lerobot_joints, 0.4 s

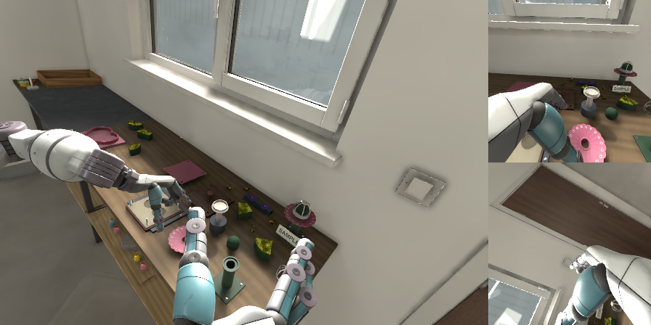R joints 92 27 -15 135 26 -86 128, 712 -109 428, 61 79 8, 79 -60 -12, 119, tips 21 -14 152, 30 130 154, 6 130 155. L joints 112 74 -67 131 52 -75 109, 710 286 103, 34 -42 -84, -78 -63 0, 83, tips 21 14 152, 22 -126 154, 8 -54 97. Torso joints 274. Base. Camera 585 -266 658, 46 72 -52, 88 -45 15
{"right_j1.pos": 91.5, "right_j2.pos": 27.2, "right_j3.pos": -15.2, "right_j4.pos": 134.8, "right_j5.pos": 26.4, "right_j6.pos": -85.7, "right_j7.pos": 127.5, "right_grip.pos": 100, "right_thumb_x.pos": 21.3, "right_thumb_y.pos": -13.6, "right_thumb_z.pos": 151.9, "right_index_x.pos": 30.0, "right_index_y.pos": 129.6, "right_index_z.pos": 153.6, "right_middle_x.pos": 5.7, "right_middle_y.pos": 130.2, "right_middle_z.pos": 154.5, "left_j1.pos": 112.5, "left_j2.pos": 73.8, "left_j3.pos": -67.4, "left_j4.pos": 130.9, "left_j5.pos": 51.7, "left_j6.pos": -75.4, "left_j7.pos": 108.8, "left_grip.pos": 70, "left_thumb_x.pos": 21.5, "left_thumb_y.pos": 13.7, "left_thumb_z.pos": 151.9, "left_index_x.pos": 21.8, "left_index_y.pos": -125.6, "left_index_z.pos": 154.0, "left_middle_x.pos": 8.2, "left_middle_y.pos": -54.2, "left_middle_z.pos": 97.3, "t1.pos": 274.4, "forward.pos": 0.0, "left.pos": 0.0, "turn_left.pos": 0.0}

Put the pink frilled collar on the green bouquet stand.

{"right_j1.pos": 91.5, "right_j2.pos": 27.2, "right_j3.pos": -15.2, "right_j4.pos": 134.8, "right_j5.pos": 26.4, "right_j6.pos": -85.7, "right_j7.pos": 127.5, "right_grip.pos": 100, "right_thumb_x.pos": 21.2, "right_thumb_y.pos": -13.5, "right_thumb_z.pos": 151.9, "right_index_x.pos": 30.0, "right_index_y.pos": 129.5, "right_index_z.pos": 153.6, "right_middle_x.pos": 5.7, "right_middle_y.pos": 130.2, "right_middle_z.pos": 154.5, "left_j1.pos": 109.4, "left_j2.pos": 72.7, "left_j3.pos": -68.4, "left_j4.pos": 129.6, "left_j5.pos": 49.6, "left_j6.pos": -70.3, "left_j7.pos": 106.2, "left_grip.pos": 69, "left_thumb_x.pos": 21.5, "left_thumb_y.pos": 12.7, "left_thumb_z.pos": 151.9, "left_index_x.pos": 21.8, "left_index_y.pos": -127.7, "left_index_z.pos": 153.0, "left_middle_x.pos": 8.2, "left_middle_y.pos": -54.6, "left_middle_z.pos": 93.2, "t1.pos": 274.4, "forward.pos": 0.2, "left.pos": 0.0, "turn_left.pos": 0.0}
